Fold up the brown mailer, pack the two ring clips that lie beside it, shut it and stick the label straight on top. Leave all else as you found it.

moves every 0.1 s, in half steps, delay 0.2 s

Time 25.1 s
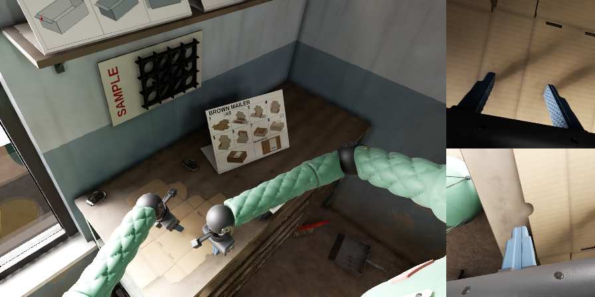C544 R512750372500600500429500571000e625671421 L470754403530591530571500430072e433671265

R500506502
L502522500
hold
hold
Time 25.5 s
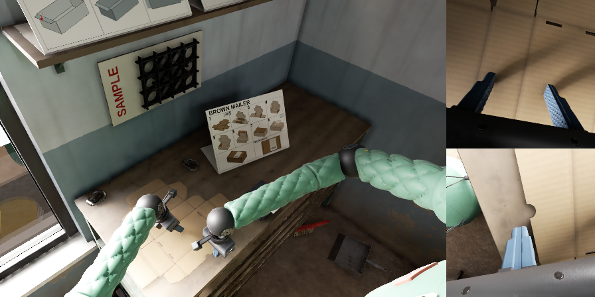C544 R512752372500600500429500571000e625672420 L470754403530590530571500430072e433672266

hold
hold
R498512500500498500500
R494522501
R491518506
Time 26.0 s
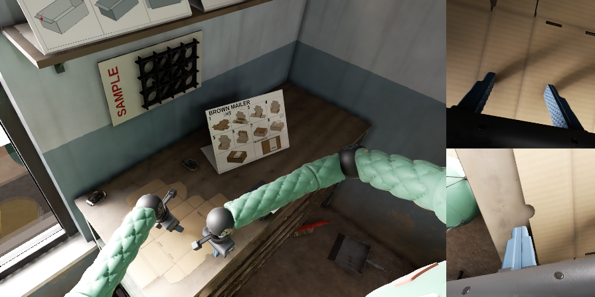C544 R511753372500600500429500570000e625672420 L470754403530590530571500430072e433672266

R489504510
R493498509
hold
R499492504
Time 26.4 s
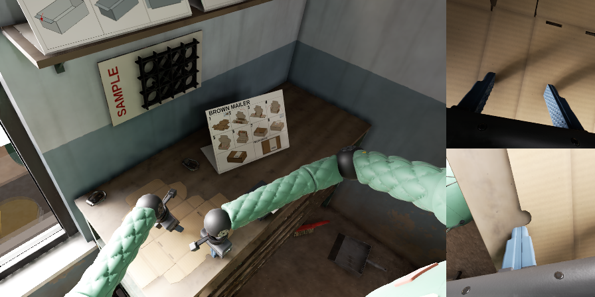C544 R510755373500600500429500570000e623673420 L470754403530590531571500430072e433672266

R497484505
R497474507e493484509
R493466507
R490460512
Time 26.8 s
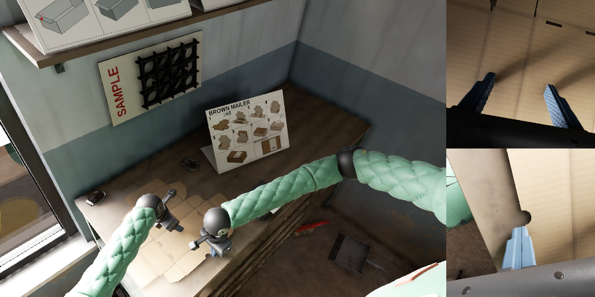C544 R510753373501600500429501570000e623671420 L470754403530590531571500430072e433672266

R486458514
R482460517503500506500
R484468517507500509500
R500480502515500516500
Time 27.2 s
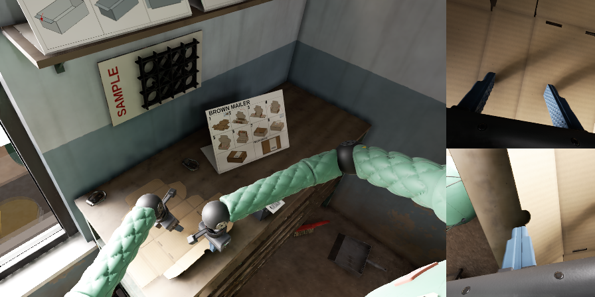C544 R507745376499600501429499570000e622668422 L470754403530590531571500430072e433672266

R518496487520500521500
R534516486520500521500
R538528500515500518500
R540536512512500514500
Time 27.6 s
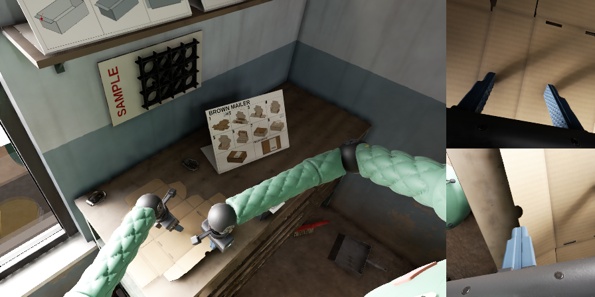C544 R510746374488599512430483569000e628669423 L470754403530590531571500430072e433672266

R537538514512500512500
R519530515510500511500
R498516514509500509500
R484498517509500509500
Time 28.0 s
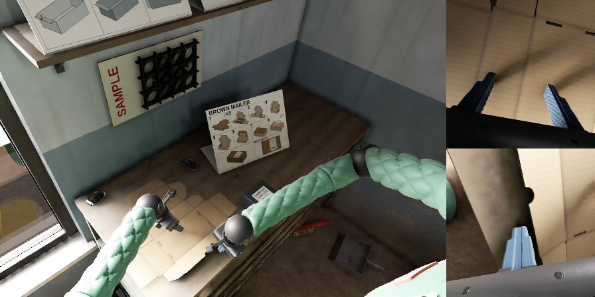C544 R516753377479596520432472567000e637672421 L470754403530590531571500430072e433672266

R480486517512500510500
R479474520507500509500e489486510
R474470526
R463470536
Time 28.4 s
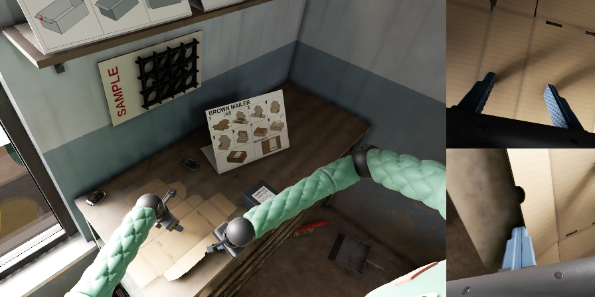C544 R513751380474593526433463565000e637671422 L470754403530590531571500430072e433672266

R458478541
R453486546
R454498544
R469504531
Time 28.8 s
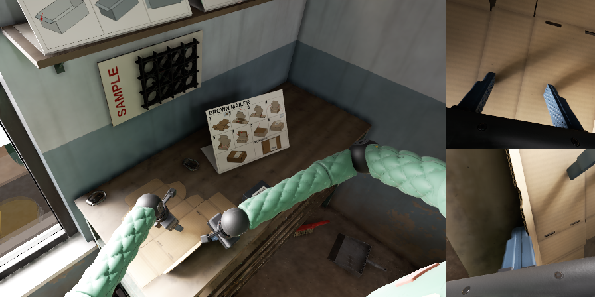C544 R505747389473593526434463565000e632668424 L470754404530590531571500430072e433672266

R484510517
R490516512
R488520514
R492516511
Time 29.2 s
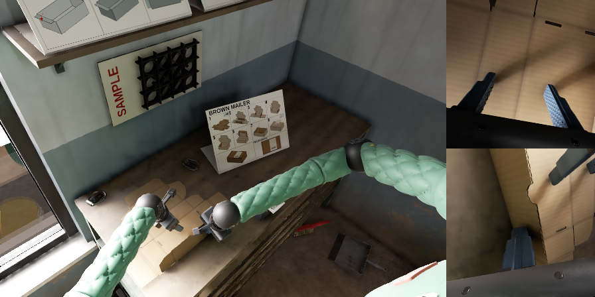C544 R500748393473593526434462565000e629667424 L470754404530590531571500430072e433672266

R500504502
R525476482
R550448468
R566432469e544472519
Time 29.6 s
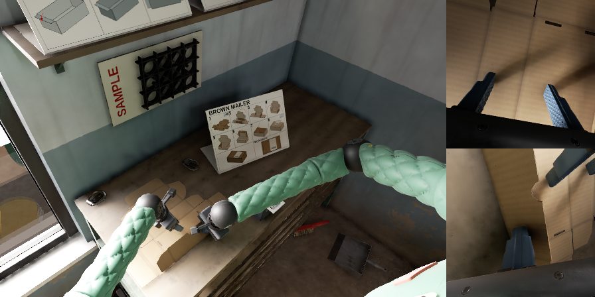C544 R501748392473593526434462565000e630667424 L470754404530590531571500430072e433672266

R567436477
R547460488
hold
hold
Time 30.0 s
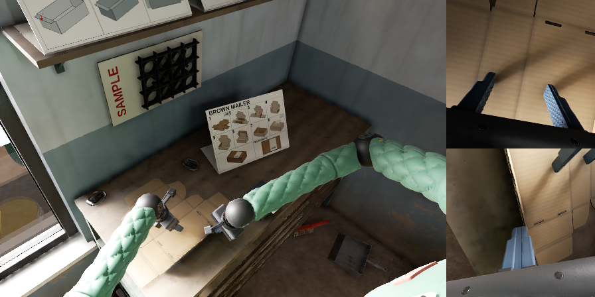C544 R513736388472593526434462565000e639663427 L470754404530590531571500430072e433672266

R500498498
hold
hold
hold
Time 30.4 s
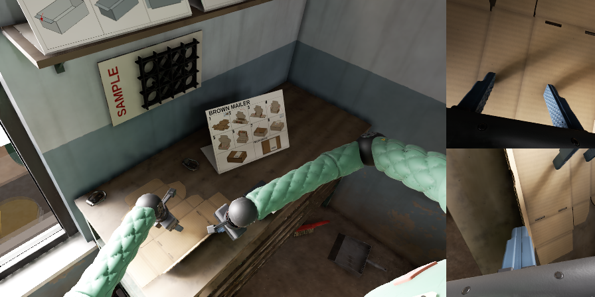C544 R513736388473593526434463565000e639662427 L470754404530590531571500430072e433672266

R502498498
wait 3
R524516521502500502500
R545532541505498503500
R557548554507498505500
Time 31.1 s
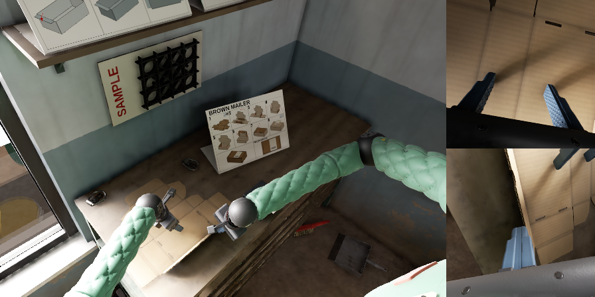C544 R514737389473593526434462565000e641662427 L470754404530590531571500430072e433672266

R549550551
R529554540505500503500
R503546532503502504500e499508496
R487528530497514505500
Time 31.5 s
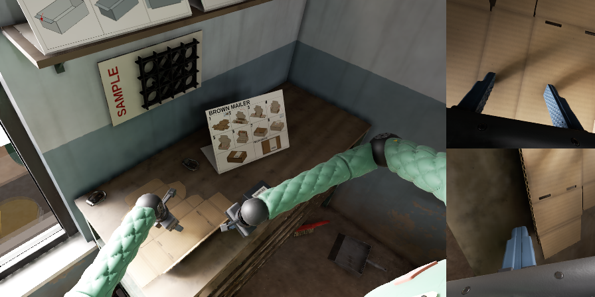C544 R523749400470591530435458563000e653663426 L470754404530591530571500430072e433672266

R478508538491526507500
R472498539489532510500
R467494534490532512500
R457488521490532512500
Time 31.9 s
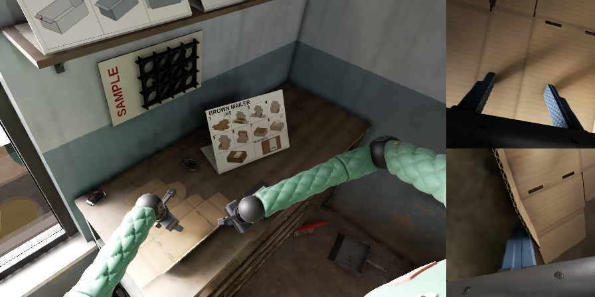C544 R520752406470591530447458574000e652665425 L470754404530590531571500430072e433672266

R453482508490532512500
R452484493486532512500
R457488485484530515500
R469492481486524512500
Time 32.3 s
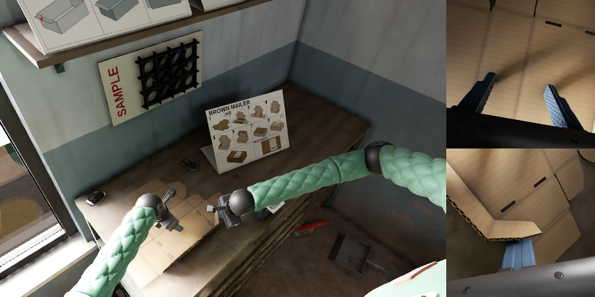C544 R510749409469591529469462587000e646670422 L470754404530590530571500430072e433672266

R483496480487518506500
R487498482486514504500e481508493
R487498482484514503500
R486500478482520503500
